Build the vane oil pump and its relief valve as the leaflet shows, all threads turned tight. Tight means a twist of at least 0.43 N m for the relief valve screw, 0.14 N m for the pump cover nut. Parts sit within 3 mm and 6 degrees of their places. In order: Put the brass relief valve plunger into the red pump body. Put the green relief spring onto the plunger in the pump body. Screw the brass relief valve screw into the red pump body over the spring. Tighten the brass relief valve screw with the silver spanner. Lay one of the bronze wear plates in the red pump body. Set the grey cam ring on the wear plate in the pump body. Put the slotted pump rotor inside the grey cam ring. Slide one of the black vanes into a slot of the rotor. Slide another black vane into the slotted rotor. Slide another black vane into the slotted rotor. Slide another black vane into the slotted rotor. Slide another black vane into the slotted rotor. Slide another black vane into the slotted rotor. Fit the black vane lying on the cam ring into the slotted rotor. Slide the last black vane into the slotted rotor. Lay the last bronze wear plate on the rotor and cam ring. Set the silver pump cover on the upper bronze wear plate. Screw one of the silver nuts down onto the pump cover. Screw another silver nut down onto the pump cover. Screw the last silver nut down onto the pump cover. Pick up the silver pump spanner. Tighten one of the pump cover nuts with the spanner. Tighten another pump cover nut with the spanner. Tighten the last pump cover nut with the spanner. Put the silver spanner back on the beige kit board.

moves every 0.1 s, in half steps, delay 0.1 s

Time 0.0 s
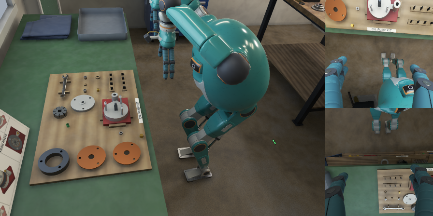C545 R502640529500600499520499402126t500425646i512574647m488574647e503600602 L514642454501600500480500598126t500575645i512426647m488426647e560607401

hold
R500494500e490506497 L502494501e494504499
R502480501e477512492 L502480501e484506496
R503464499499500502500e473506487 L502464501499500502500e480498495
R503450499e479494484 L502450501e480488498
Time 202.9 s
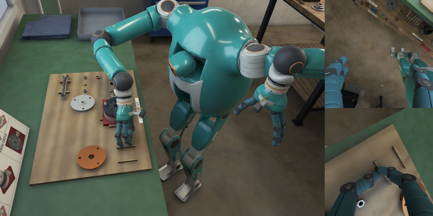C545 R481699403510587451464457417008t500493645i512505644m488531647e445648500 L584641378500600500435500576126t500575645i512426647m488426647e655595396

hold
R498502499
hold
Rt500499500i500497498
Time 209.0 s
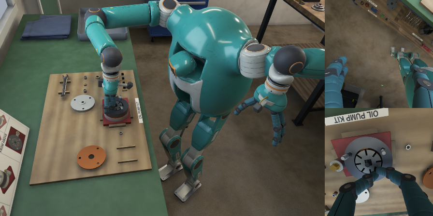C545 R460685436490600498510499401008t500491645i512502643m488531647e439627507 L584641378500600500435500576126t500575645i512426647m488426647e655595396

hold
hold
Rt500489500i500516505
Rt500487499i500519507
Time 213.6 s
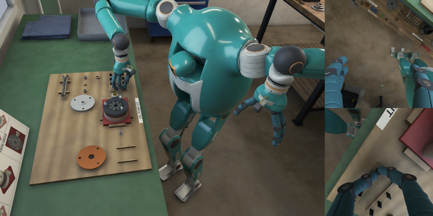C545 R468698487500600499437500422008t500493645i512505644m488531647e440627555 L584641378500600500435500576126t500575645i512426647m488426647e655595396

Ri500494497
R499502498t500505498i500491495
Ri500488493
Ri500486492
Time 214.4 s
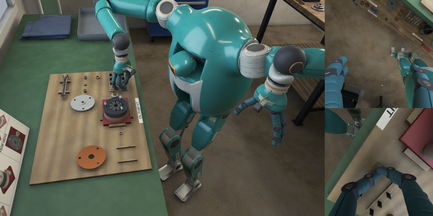C545 R468698487500600499437500422006t500493646i512503643m488531647e440627555 L584641378500600500435500576126t500575645i512426647m488426647e655595396

R500482500e501482498
R500460494
R493440471
R487430447502502501500
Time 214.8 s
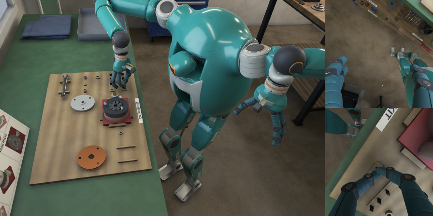C545 R467693485500600499437499422007t500492646i512502643m488531647e439623553 L584641378500600500435500576126t500575645i512426647m488426647e655595396

R484432428
R483440415502502501500
R479452408500502500500
R478466403500504500500
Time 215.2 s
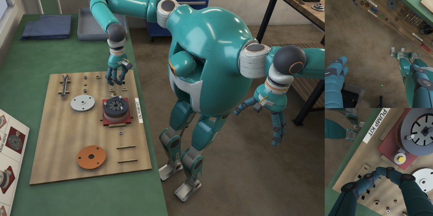C545 R464679469500600500436500423007t500492646i512502643m488531647e436621536 L584641378500600500435500576126t500575645i512426647m488426647e655595396

R477482399500504500500
R478494401500504500500
R482500417
R487504439499502502500
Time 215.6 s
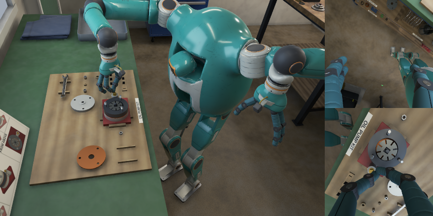C545 R459675448501600501434501425007t500492646i512502643m488531647e437623517 L584641378500600500435500576126t500575645i512426647m488426647e655595396

R491514465
R494522482e504504486
R498532493
R501532498
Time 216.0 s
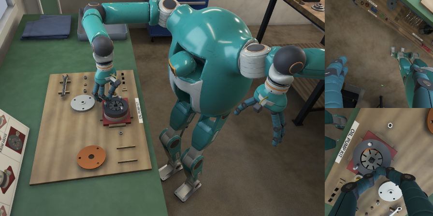C545 R457679441500600501433500425007t500492646i512502643m488531647e438624512 L584641378500600500435500576126t500575645i512426647m488426647e655595396

R501524502
R500510500
hold
hold
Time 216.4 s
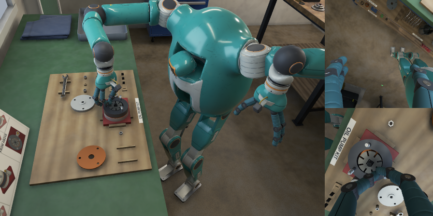C545 R457683441500600501433500425007t500492646i512502643m488531647e438626513 L584641378500600500435500576126t500575645i512426647m488426647e655595396

hold
R501472502500502500500
R501448502500508500500
R503458505500520500500
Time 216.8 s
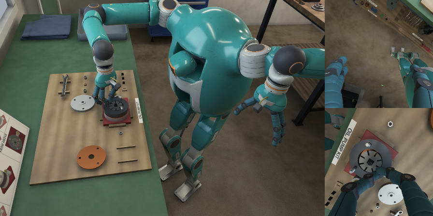C545 R457678442500600500432500427007t500492646i512502643m488531647e438623513 L584641378500600500435500576126t500575645i512426647m488426647e655595396

R504484507501530498500
R504498509501534498500
R502500509502536501500
R504500509502538501500
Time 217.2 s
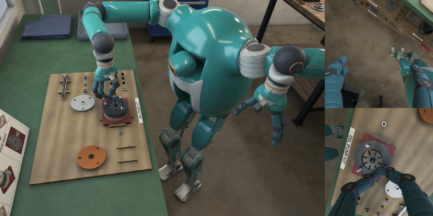C545 R458675443501600501416501445007t500492646i512502643m488531647e437622514 L584641378500600500435500576126t500575645i512426647m488426647e655595396

R504500507500536500500
R504500509500536500500
R504500509502536501500
R504500509502536499500
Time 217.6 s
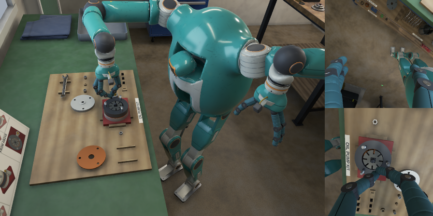C545 R459675445501600501405501470007t500492646i512502643m488531647e437622515 L584641378500600500435500576126t500575645i512426647m488426647e655595396

R504502507501536498500
R504508507500530500500
R502514507500522500500e498498506
R501524504500512500500
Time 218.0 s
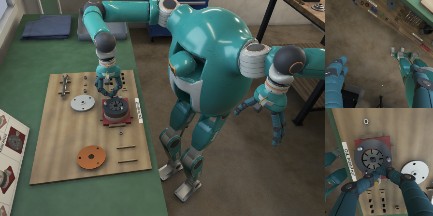C545 R460677447502600501400502492007t500492646i512502643m488531647e437622517 L584641378500600500435500576126t500575645i512426647m488426647e655595396

R500528500
R501522498
hold
hold
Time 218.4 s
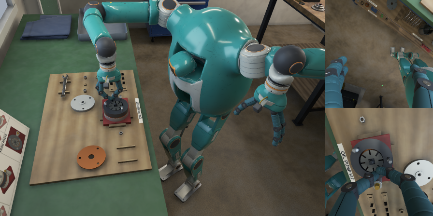C545 R460681447502600501400502494007t500492646i512502643m488531647e437624517 L584641378500600500435500576126t500575645i512426647m488426647e655595396

hold
R501476502500504500500
R503456503500512500500
R504466501500524500500
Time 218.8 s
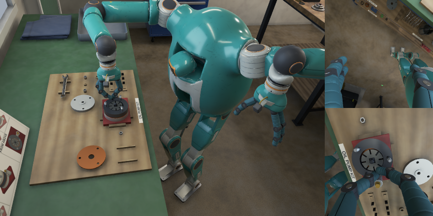C545 R460677447502600501400502498007t500492646i512502643m488531647e437622517 L584641378500600500435500576126t500575645i512426647m488426647e655595396

R506488502500532500500
R505500503500536500500
R507500504500538500500
R507500504500538500500
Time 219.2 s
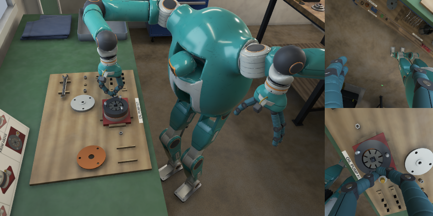C545 R462675448502600500403502523007t500492646i512502643m488531647e437621518 L584641378500600500435500576126t500575645i512426647m488426647e655595396

R507500504500538500500
R505500503500538500500
R505500503500538500500
R505502503500538500500
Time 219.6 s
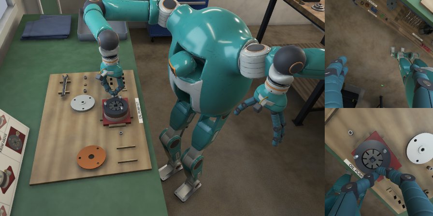C545 R463675448502600500413502550007t500492646i512502643m488531647e437621518 L584641378500600500435500576126t500575645i512426647m488426647e655595396

R505506503500534500500
R506514502500526500500
R504522501500514500500
R502530501500506500500
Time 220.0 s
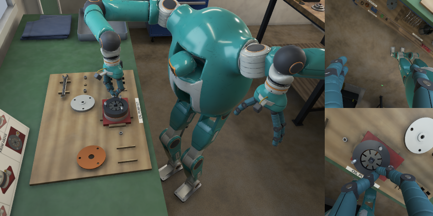C545 R464678449502600499424502565007t500492646i512502643m488531647e437622519 L584641378500600500435500576126t500575645i512426647m488426647e655595396

R500532500
R500522500
hold
R500502500
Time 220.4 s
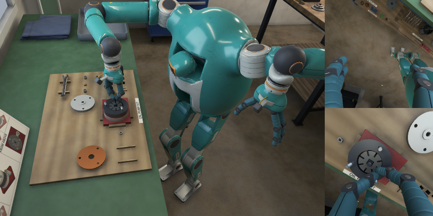C545 R464682449502600499425502566007t500492646i512502643m488531647e437625519 L584641378500600500435500576126t500575645i512426647m488426647e655595396

hold
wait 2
R500506500
R502510501
R502512501
